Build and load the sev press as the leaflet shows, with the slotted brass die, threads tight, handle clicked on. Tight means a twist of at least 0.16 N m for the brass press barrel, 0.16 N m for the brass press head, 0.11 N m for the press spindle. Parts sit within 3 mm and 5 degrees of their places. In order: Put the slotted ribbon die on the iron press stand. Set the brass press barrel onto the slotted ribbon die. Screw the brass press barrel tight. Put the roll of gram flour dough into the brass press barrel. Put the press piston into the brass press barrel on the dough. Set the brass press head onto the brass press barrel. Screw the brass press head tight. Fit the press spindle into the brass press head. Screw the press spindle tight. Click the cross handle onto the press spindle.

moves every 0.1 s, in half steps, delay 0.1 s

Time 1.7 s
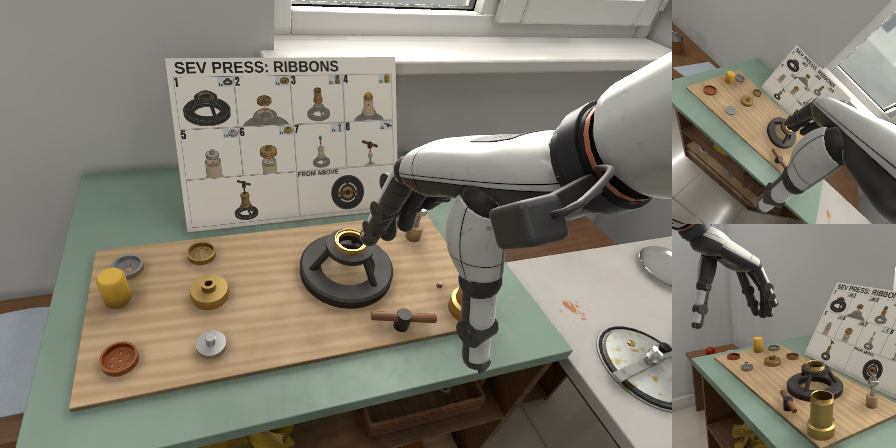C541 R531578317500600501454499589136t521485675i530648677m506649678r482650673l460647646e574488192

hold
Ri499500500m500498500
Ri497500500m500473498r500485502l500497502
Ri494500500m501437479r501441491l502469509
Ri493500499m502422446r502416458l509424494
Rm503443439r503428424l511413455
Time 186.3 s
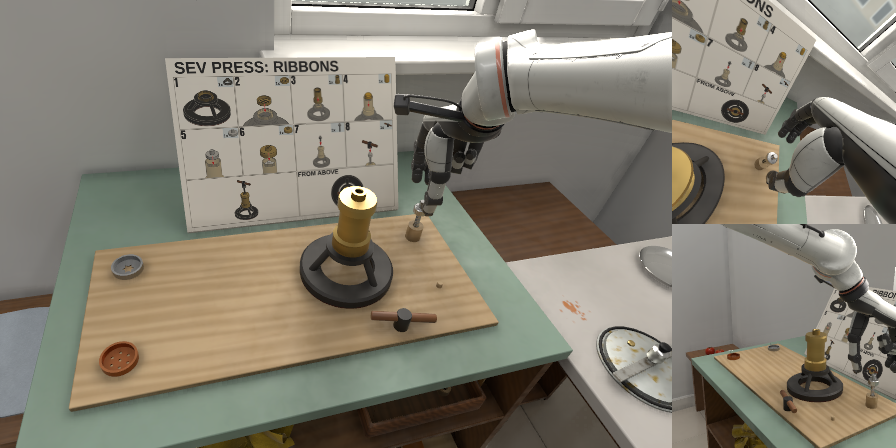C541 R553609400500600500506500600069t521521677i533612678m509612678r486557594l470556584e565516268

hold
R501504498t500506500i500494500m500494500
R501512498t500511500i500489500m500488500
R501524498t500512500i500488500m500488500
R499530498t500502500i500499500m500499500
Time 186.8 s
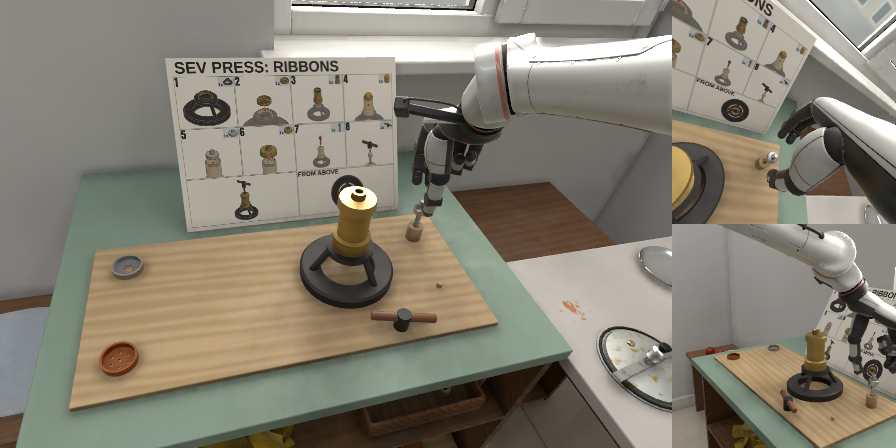C541 R553611400500600500506500600059t521526677i533606678m509606678r486557594l470556584e565516268

R499532498t500507499i500497500m500497499r499500497l500500498
R499530498500498500500t500502500m500498500r499500500l500499500
R501524498t500503499m500496499l500499500
R501516498500500500500t501508499i500493499m500493499r500501497l500501498
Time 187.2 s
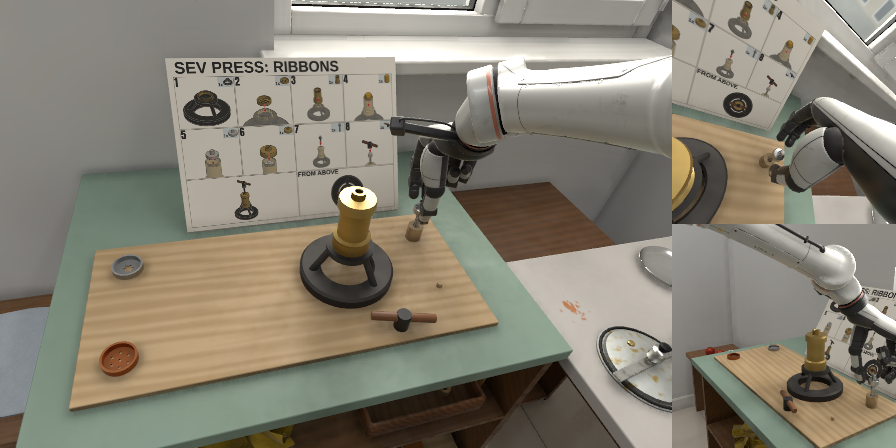C541 R553618400500600500506500600044t521534676i533600678m509600678r486557592l470556583e565518270

Rt500501500i500499500m500499500r500500501l500500501
R499500498t500505499i500497499m500498499r500500499l501501499
Rt499496501i500503501m500504501r500500503l501500502
Rr500500501
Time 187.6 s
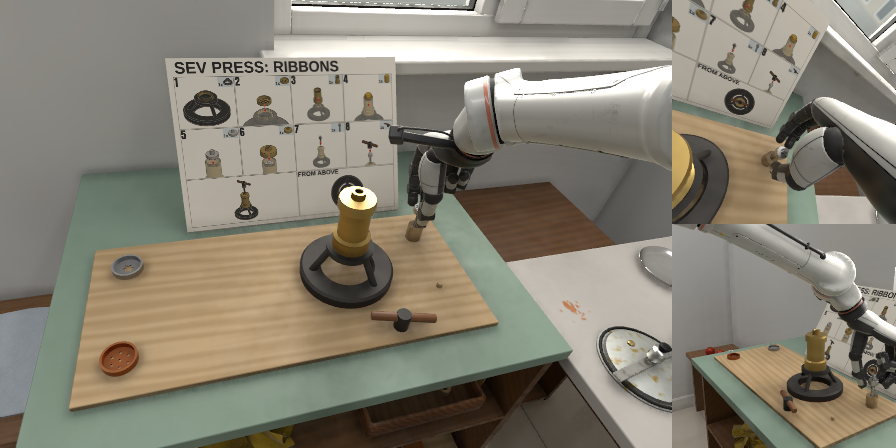C541 R553620400500600500505500600037t522538676i533597678m509596677r486557593l469555584e565519271

hold
hold
Rt500503500i500495499m500497500
Rt500505500i500493499m500495500
Rt500505500m500495500
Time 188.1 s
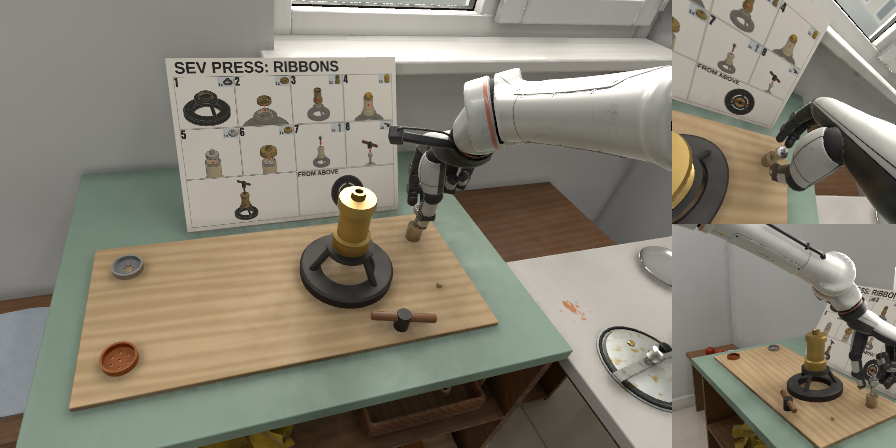C541 R553620400500600500506500600042t521535677i533598678m509599678r486557594l470556584e565519271

Rt500504500i500496500m500495500
Rt500504500i500496500m500495500
Rt500504500m500495500
Rt500504500i500496500m500495500
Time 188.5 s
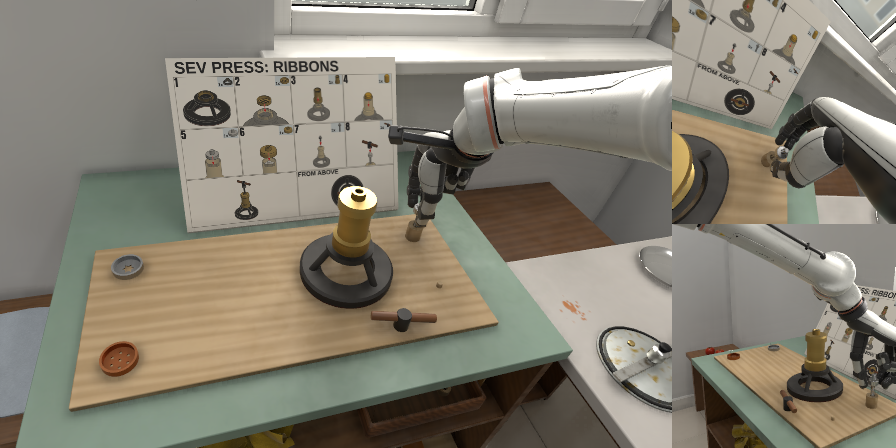C541 R553620400500600500506500600029t521541677i533591678m509592678r486557594l470556584e565519271

Rt500504500i500496500m500495500
Rt500504500i500496500m500495500
Rt500501500i500496500m500494500
Rt500503499i500499500m500498499
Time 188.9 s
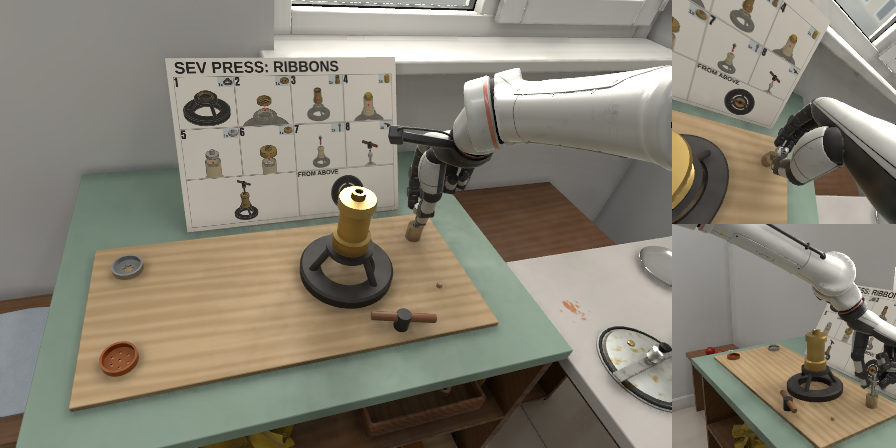C541 R553620400500600500506500600020t521545677i533587678m509586678r486557594l470556584e565519271

Rt501511497i499497499m500496498r500500497l500500498
Rt502518495i499495498m500495497r500500496l501500496
Rt501514496i499495498r500500496
Ri499493498m499493497r500500496l501501496
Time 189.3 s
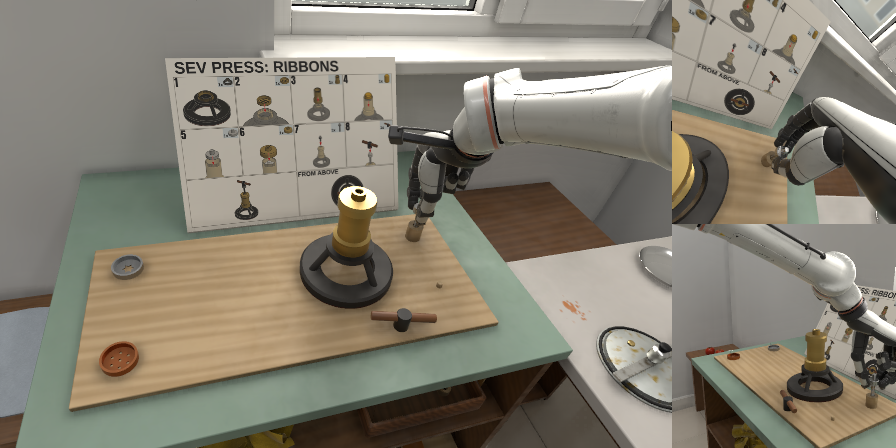C541 R553620400500600500506500600017t522546676i533586678m509585678r486557591l470556583e565519271

Rr500500496l501501496
Rt501513497r500501496
Rt501513496r500501496l500501497
Rt501514496r500501496l500501497
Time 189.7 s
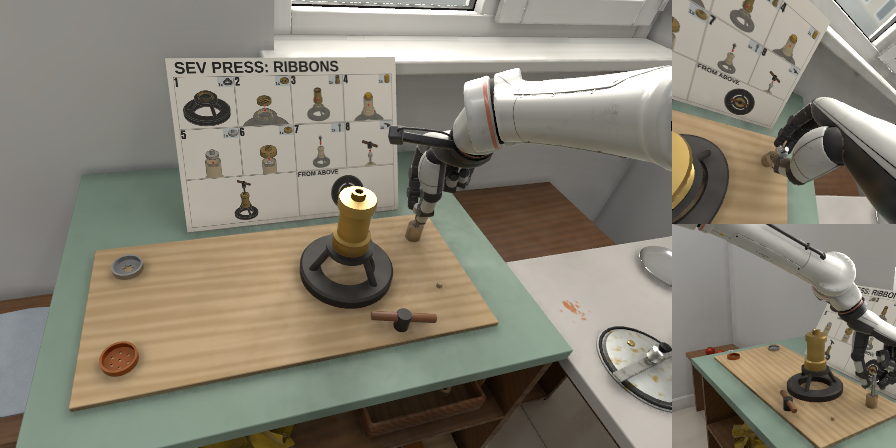C541 R553620400500600500506500600017t522547676i533586678m508584678r486557586l470557578e565519271

Ri499492497r500501496l500501497
R501488498t501515496m500493497r500501496l500501497e500490500
R501472498r499501497e500474500
R499454498t501516495i498491497r499502498l500501498e500460500
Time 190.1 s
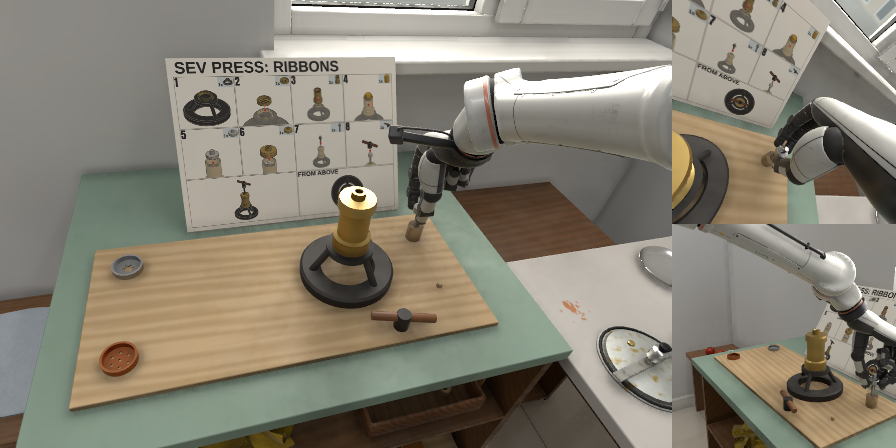C541 R553620400500600500506500600016t522547676i534585678m508584678r486558582l470558574e565518271

R499444498t501517495m500492497e499456498
R499446498r500502499e499458498
R499454498r500502499e500462500
R499458498e501462502
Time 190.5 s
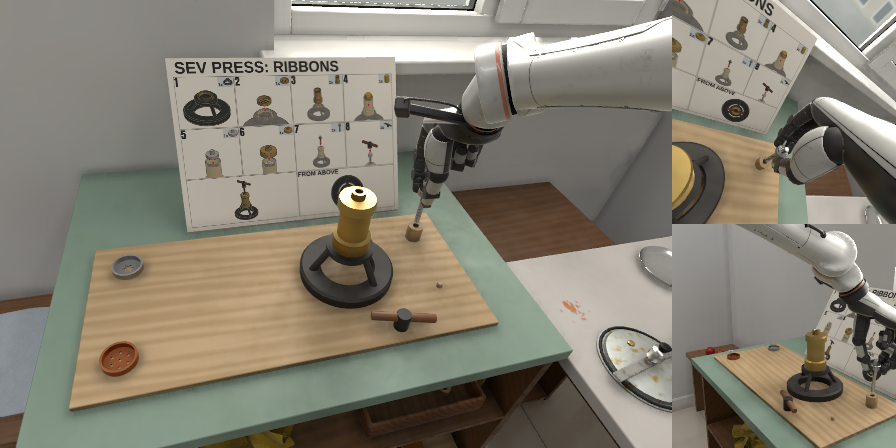C541 R553609400500600500506500600016t521547676i534585678m509584678r486560580l469559572e565509270

R499460498e501462502
R501470498e499464504
hold
hold
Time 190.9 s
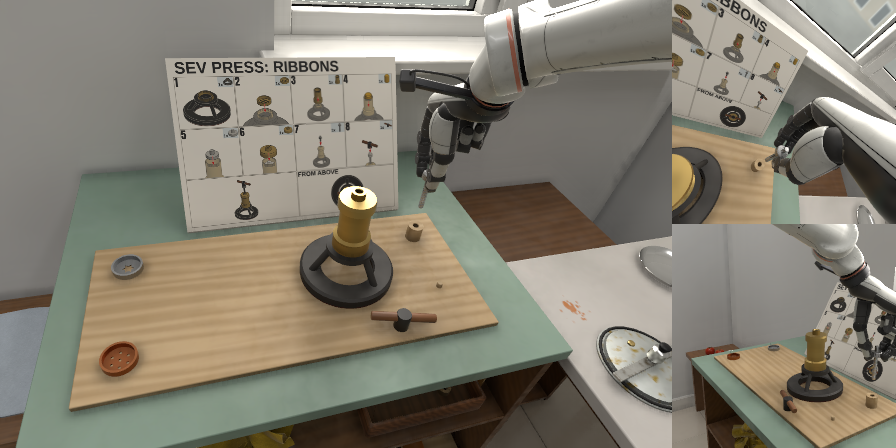C541 R553602400500600500506500600016t521547676i534585678m509584678r486561579l469559572e565501271

hold
hold
hold
R497492497500496500500
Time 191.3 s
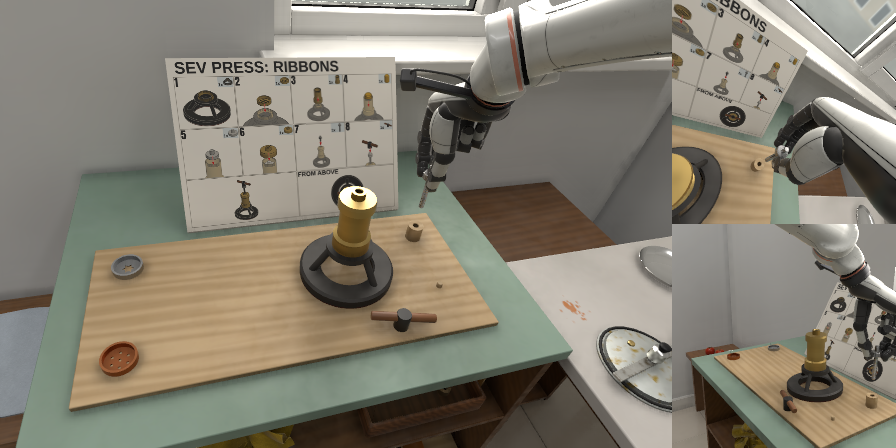C541 R553601400500600500506500600016t521547676i534585678m509584678r486561579l469559572e565500271

R494488495500492500500
R491482492501484502500
R488476487501478502500
R485470486500472500500
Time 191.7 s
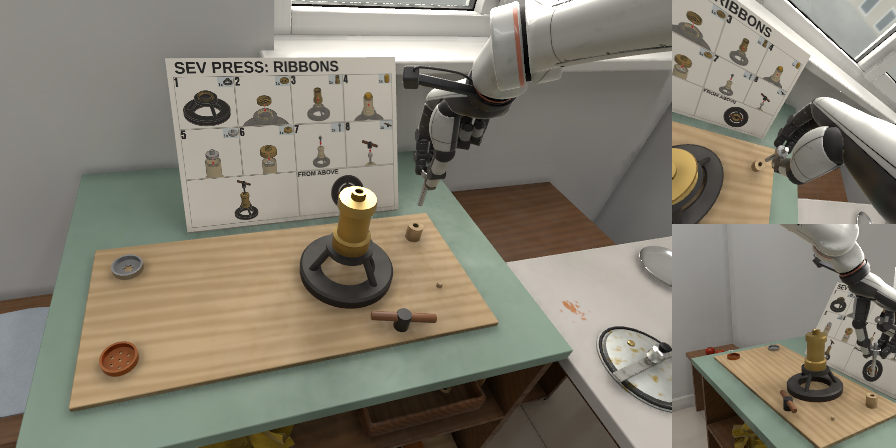C541 R552600400500600500501500600016t521547676i534585678m509584678r486561579l469559572e566499270

R482466482500468500500
R480464483499464502500
R480460483499464502500
R480462483499464502500
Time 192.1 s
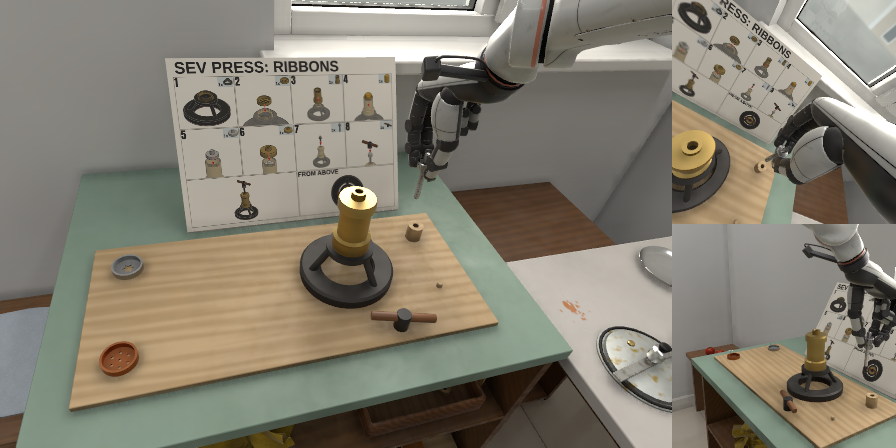C541 R548593397501600500475500597016t521547676i534585678m509584678r486561579l469559572e567497268

R480462481499464502500
R480462481499462502500
R478460483501462502500
R478460483499464504500
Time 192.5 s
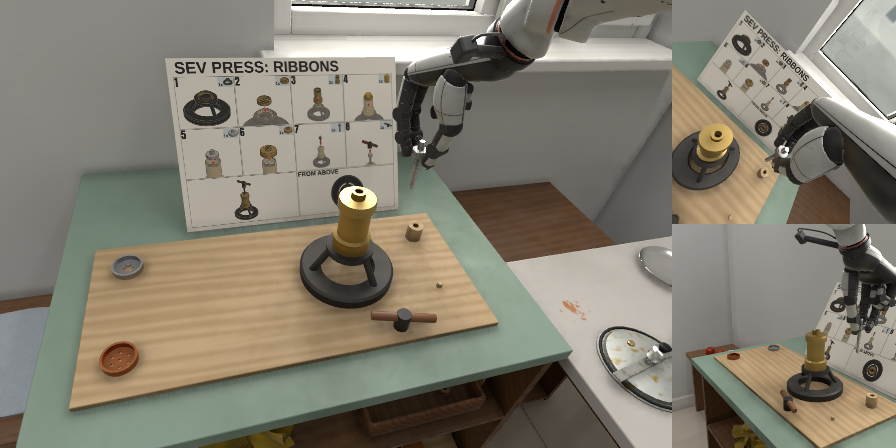C541 R544586393501600500453500588016t521547676i534585678m509584678r486561579l469559572e568496267

R480462481499464502500
R480464481499462502500
R477466480499462502500
R475474478497464503500
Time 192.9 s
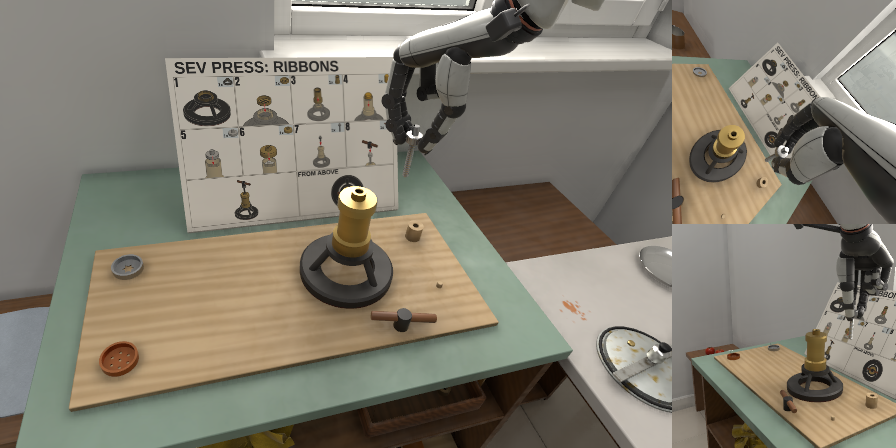C541 R539578390501600501428500569016t521547676i534585678m509584678r486561579l469559572e569497268

R472480477496464501500
R472486475498464501500
R469492472498464501500
R466496470496464501500
